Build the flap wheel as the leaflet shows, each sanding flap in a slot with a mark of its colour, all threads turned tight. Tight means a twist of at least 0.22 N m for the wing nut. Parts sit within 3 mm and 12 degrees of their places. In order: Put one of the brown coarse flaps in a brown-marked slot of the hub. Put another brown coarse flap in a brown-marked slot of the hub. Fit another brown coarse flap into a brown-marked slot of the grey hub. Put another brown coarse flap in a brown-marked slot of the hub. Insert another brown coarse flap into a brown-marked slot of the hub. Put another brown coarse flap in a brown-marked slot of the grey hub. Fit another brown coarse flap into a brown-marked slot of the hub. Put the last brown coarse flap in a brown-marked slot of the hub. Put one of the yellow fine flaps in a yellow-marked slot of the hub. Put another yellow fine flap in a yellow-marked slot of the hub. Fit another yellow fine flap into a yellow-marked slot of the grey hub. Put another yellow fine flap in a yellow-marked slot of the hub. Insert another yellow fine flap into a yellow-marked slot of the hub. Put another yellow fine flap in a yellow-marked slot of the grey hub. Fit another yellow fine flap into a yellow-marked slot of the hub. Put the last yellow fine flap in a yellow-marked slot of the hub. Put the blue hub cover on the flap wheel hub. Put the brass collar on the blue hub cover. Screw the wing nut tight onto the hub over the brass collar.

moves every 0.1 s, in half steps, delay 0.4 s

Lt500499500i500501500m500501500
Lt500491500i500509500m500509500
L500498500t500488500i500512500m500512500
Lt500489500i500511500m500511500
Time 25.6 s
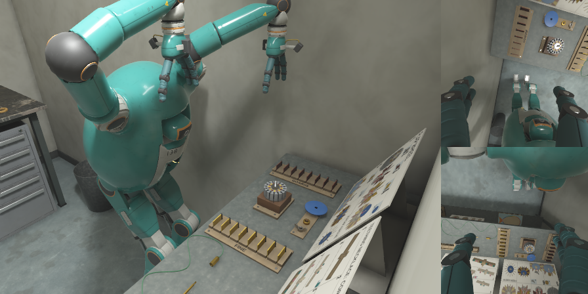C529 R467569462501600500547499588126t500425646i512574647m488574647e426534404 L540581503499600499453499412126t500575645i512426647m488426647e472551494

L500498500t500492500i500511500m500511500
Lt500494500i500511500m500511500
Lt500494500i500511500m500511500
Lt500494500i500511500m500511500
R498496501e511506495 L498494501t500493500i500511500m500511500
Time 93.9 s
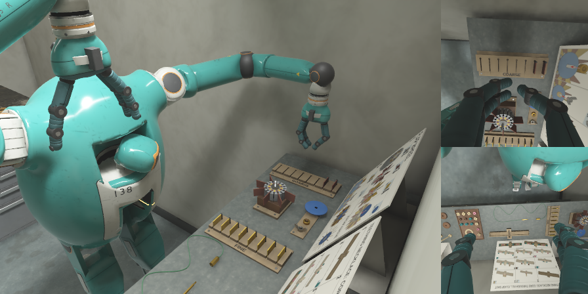C529 R444555373501600500561499579126t500425646i512574647m488574647e404533320 L571624478500600500578500438008t500513645i512488647m488488647e520572532

L514526488
L522548481
L529564477
L531570474500502498500
L531566474
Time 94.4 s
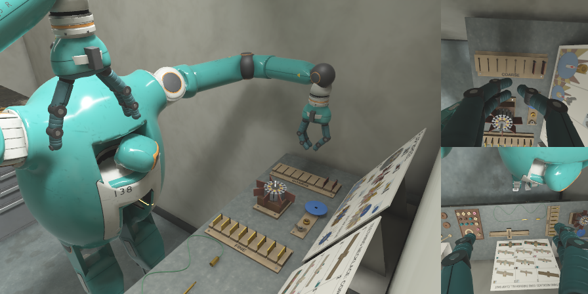C529 R444555373501600500561499579126t500425646i512574647m488574647e404533320 L572626476500600500578500438008t500513645i512488647m488488647e521575530

L529558475
L527548479
L520536484
L513520490
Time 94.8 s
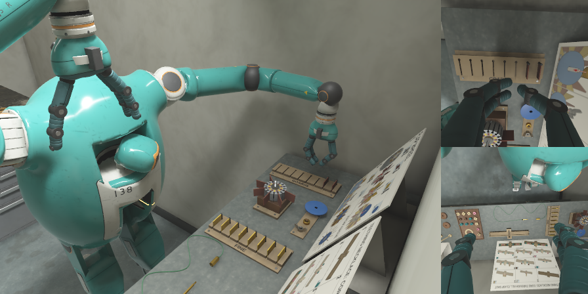C529 R444555373501600500561499579126t500425646i512574647m488574647e404533320 L579642470500600500578500438008t500513645i512488647m488488647e525584523

L506510497
hold
hold
hold
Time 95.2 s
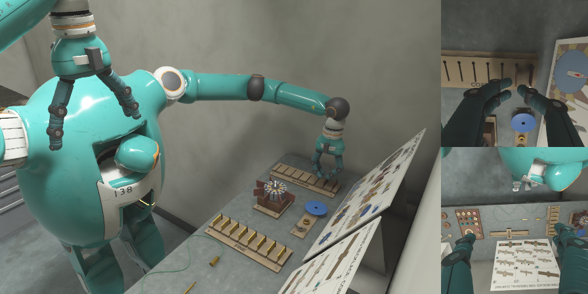C529 R444555373501600500561499579126t500425646i512574647m488574647e404533320 L583648468500600500578500438008t500513645i512488647m488488647e527589517

hold
L502502504
L503506506
L501516506
L500524502
L500520500
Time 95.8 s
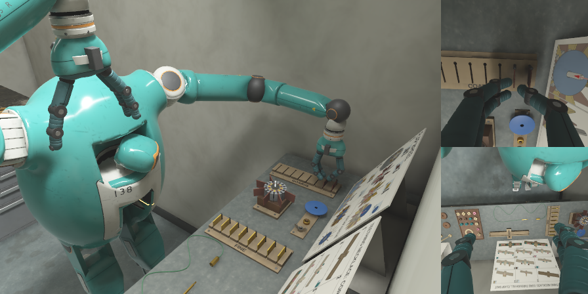C529 R444555373501600500561499579126t500425646i512574647m488574647e404533320 L583649468501600500578499438008t500513645i512488647m488488647e527590517

L500512500
hold
L500502500
hold
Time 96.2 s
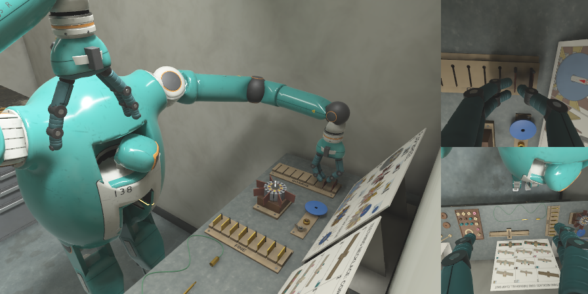C529 R444555373501600500561499579126t500425646i512574647m488574647e404533320 L584652468500600500578500438008t500513645i512488647m488488647e527591517

hold
hold
Lt500495500i500505500m500505500
hold
Lt500495500i500505500m500505500
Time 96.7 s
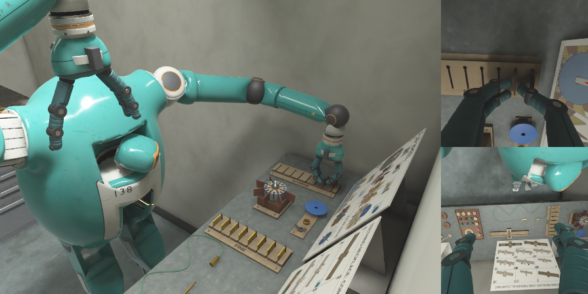C529 R444555373501600500561499579126t500425646i512574647m488574647e404533320 L584654468500600500578499438008t500513645i512488647m488488647e527591517

hold
L500484500t500488494i500509496m500509496
L500456500t500477486i500518490m500518490
L496432500500510500500t500469478i500525485m500525485
L486422496500530502500t500471480m500524486
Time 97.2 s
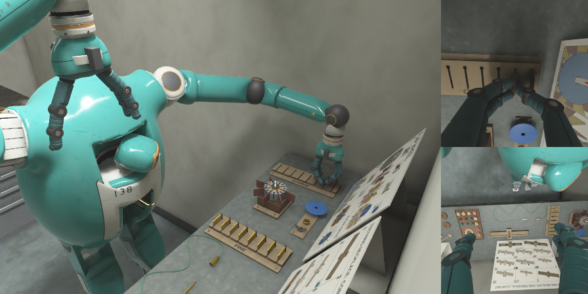C529 R444555373501600500561499579126t500425646i512574647m488574647e404533320 L584653468500600500578500438000t500509646i512492647m488492647e527591517

L478428495500554502500t500471480m500524486
L469444492500578500500
L461464489500592500500i500525486
L459484489500598500500
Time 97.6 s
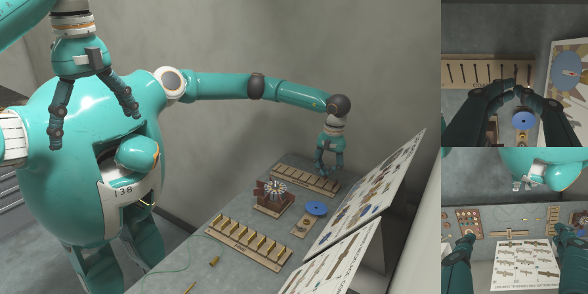C529 R444555373501600500561499579126t500425646i512574647m488574647e404533320 L582639468500600500568499426000t500506644i512494646m488493646e527585518

L459496491500600502500
L461502491500598502500
L461500489500598500500
L459500489500598500500
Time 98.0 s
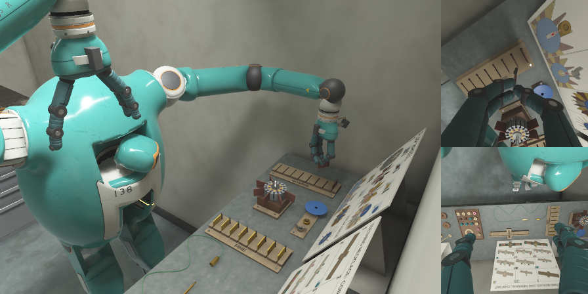C529 R444555373501600500561499579126t500425646i512574647m488574647e404533320 L574632466502600500506500400000t500506644i512494646m488493646e525580523

L459500491500598500500
L459500491500598500500
L459500491500600500500
L461500489500598500500
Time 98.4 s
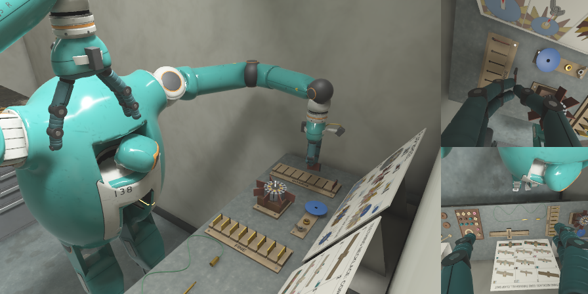C529 R444555373501600500561499579126t500425646i512574647m488574647e404533320 L566632464502600499446501416000t500506644i512494646m488493646e523578526

L461500489500598500500
L459500491502598498500
L461500491502594498500
L465500490502588500500
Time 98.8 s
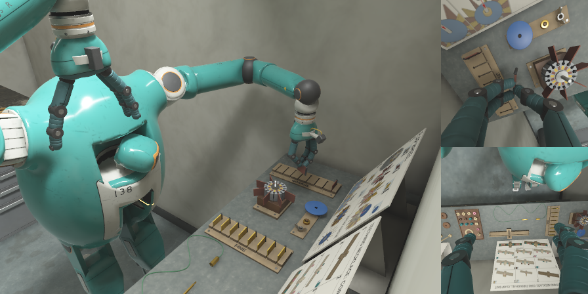C529 R444555373501600500561499579126t500425646i512574647m488574647e404533320 L556632461503600498402503482000t500506644i512494646m488493646e521576529

L473504493500570500500
L480510496500550500500
L488514499500530500500
L494514497500514500500
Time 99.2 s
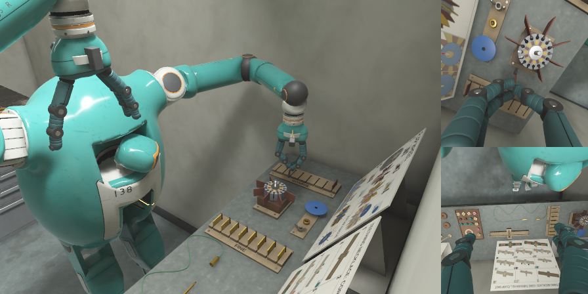C529 R444555373501600500561499579126t500425646i512574647m488574647e404533320 L548632459503600497412504547000t500506644i512494646m488493646e520574531

L498510500
hold
hold
L500500500
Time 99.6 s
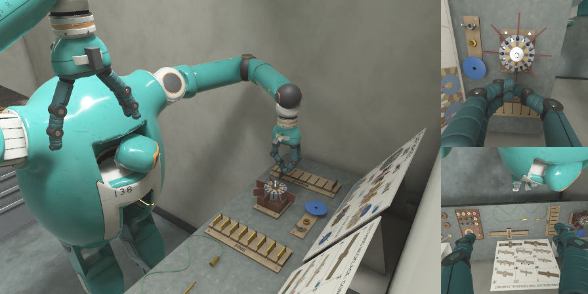C529 R444555373501600500561499579126t500425646i512574647m488574647e404533320 L546635459503600497423505563000t500506644i512494646m488493646e520575531

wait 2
L502502500500500498500
L504506500
L504510502498500498500t500472481i500525485
L504512502
L504510502498500498500
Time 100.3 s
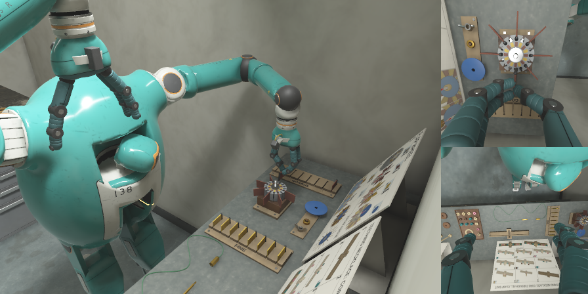C529 R444555373501600500561499579126t500425646i512574647m488574647e404533320 L546635459504600497423505563000t500506644i512494646m488493646e520575531

L502508500
L500508500
L498512500
L500512500
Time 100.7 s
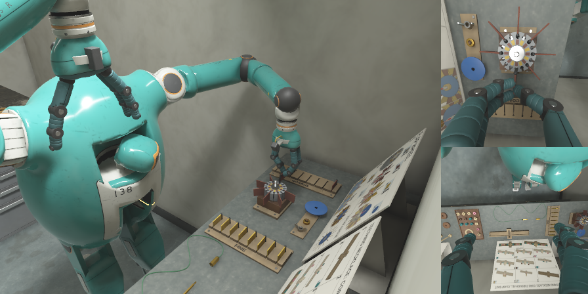C529 R444555373501600500561499579126t500425646i512574647m488574647e404533320 L547638459505600496423507563000t500506644i512494646m488493646e519576532

L500512500
L500510500
L500512500
L500512500
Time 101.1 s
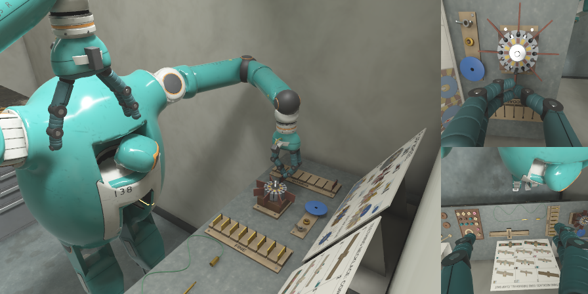C529 R444555373501600500561499579126t500425646i512574647m488574647e404533320 L547640459505600496423507563000t500506644i512494646m488493646e519577532

L500512500
L500512500
L500510500
hold
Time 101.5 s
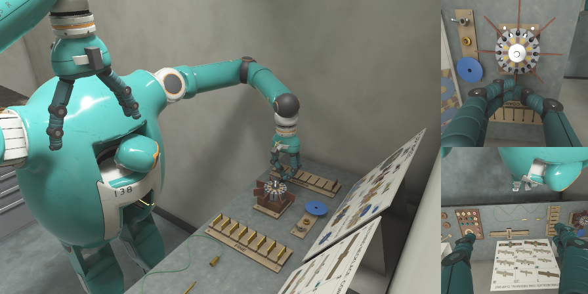C529 R444555373501600500561499579126t500425646i512574647m488574647e404533320 L547642459506600496423507563000t500506644i512494646m488493646e519578532

hold
hold
Lt500482490i500516492m500516492
Lt500497499i500503499m500503499
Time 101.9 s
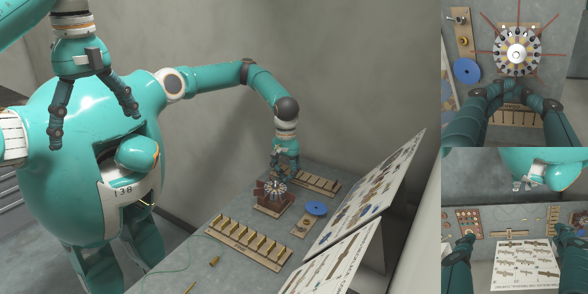C529 R444555373501600500561499579126t500425646i512574647m488574647e404533320 L547644459505600496423507563000t500506644i512494646m488493646e519579532

Lt500501500i500499500m500499500
Lt500502500i500498500m500498500
Lt500502499i500497499m500497499
hold
Li500499500m500499500
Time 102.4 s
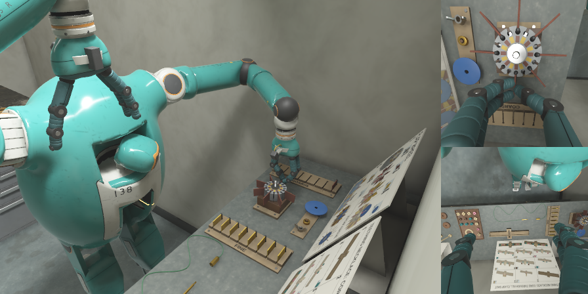C529 R444555373501600500561499579126t500425646i512574647m488574647e404533320 L547644459506600496423507563000t500509645i512492646m488491647e519579532

Lt500501501i500499501m500499501
L500492500t500502501i500498501m500499501
L500472500t500502501
L504462500500492500500m500499500
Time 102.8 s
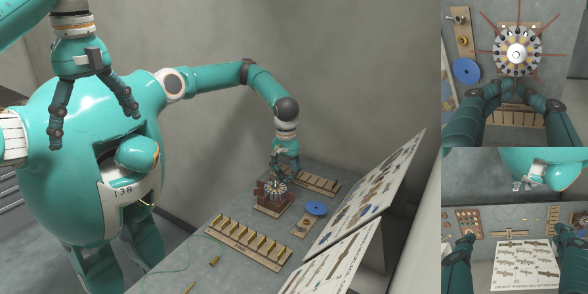C529 R444555373501600500561499579126t500425646i512574647m488574647e404533320 L547644459506600496423507563003t500510644i512490645m488490646e519579532

L512470499500474502500t500502500
L524484501498450502500
L536494504498424504500t500501500
L544498505498408504500
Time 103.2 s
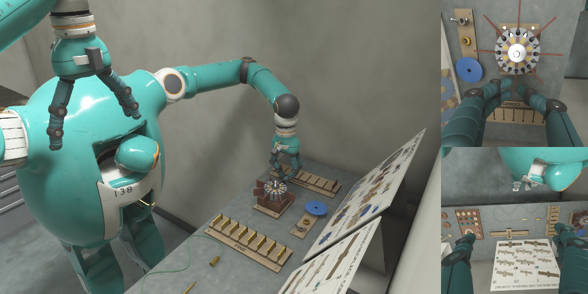C529 R444555373501600500561499579126t500425646i512574647m488574647e404533320 L547639460506600496420507560007t500512645i512488646m488488647e519576532

L546500504498404504500
L546500504498402502500
L546500504498402502500
L546500506498402502500
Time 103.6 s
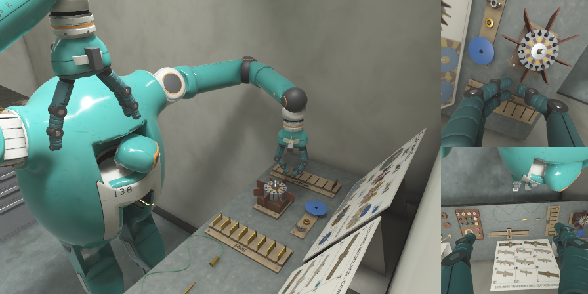C529 R444555373501600500561499579126t500425646i512574647m488574647e404533320 L555637460504600497400504506008t500513645i512488646m488488647e521578530

L546500506498400502500
L546500506500402502500
L548500504500402502500
L546500504500402502500
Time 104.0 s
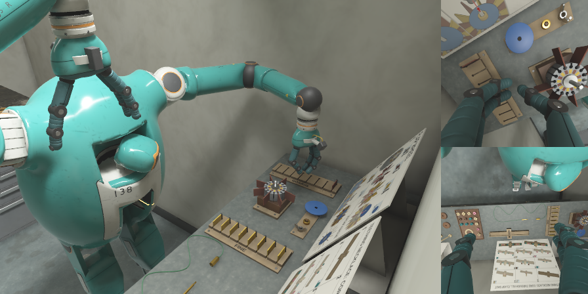C529 R444555373501600500561499579126t500425646i512574647m488574647e404533320 L564637461503600497416501446008t500513645i512488646m488488647e523581526

L546500504500402500500
L546500506502402500500
L546500506502402500500
L544504503502404500500
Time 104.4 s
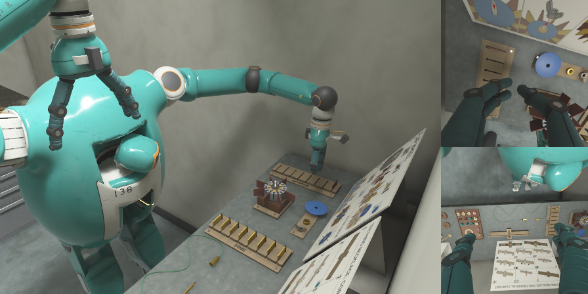C529 R444555373501600500561499579126t500425646i512574647m488574647e404533320 L574637462502600498474499404008t500513645i512488646m488488647e526584521

L540512503502412500500
L536526504502424498500
L526544503500446498500
L516556502500466498500
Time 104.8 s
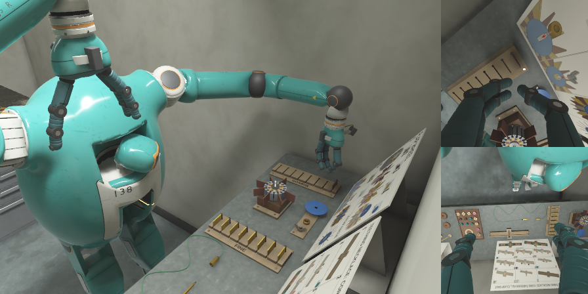C529 R444555373501600500561499579126t500425646i512574647m488574647e404533320 L584638463500600500544499410008t500513645i512488646m488488647e529586514

L506556501500484500500
L502548500e497528494
L500532500
L500518500
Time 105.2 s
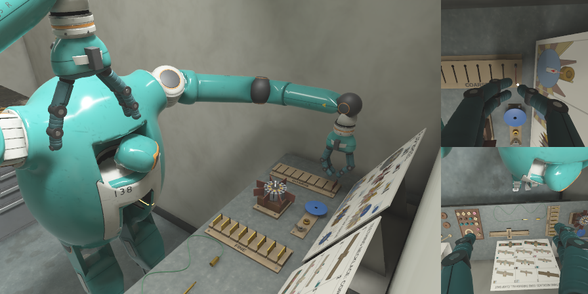C529 R444555373501600500561499579126t500425646i512574647m488574647e404533320 L590648464500600500578500438008t500513645i512488646m488488647e530590509

hold
hold
hold
hold
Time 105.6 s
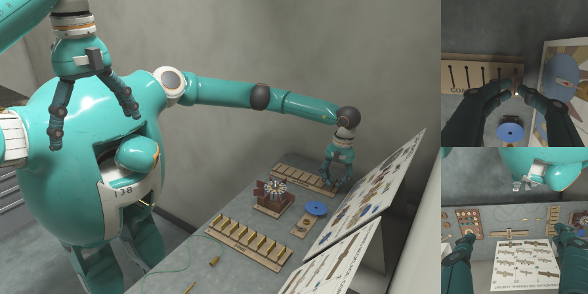C529 R444555373501600500561499579126t500425646i512574647m488574647e404533320 L590653464500600500579500438008t500513645i512488646m488488647e530594508

hold
Lt500496500i500505500m500505500
hold
Lt500496500i500505500m500505500
Lt500496501i500505500m500505500
L500490500t500497499i500503499m500503499
L500464500t500485492i500512494m500512494
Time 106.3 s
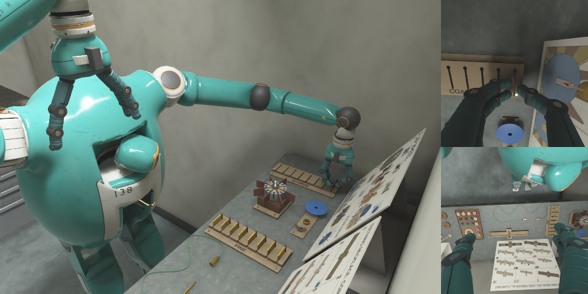C529 R444555373501600500561499579126t500425646i512574647m488574647e404533320 L590654464500600500579500438003t500511645i512491647m488491647e530594508

L496436498500492500500t500474483i500521488m500521488
L485422494500474500500t500470479i500524485m500524485
L471426488500452500500
L459444485498428498500i500525486m500525486
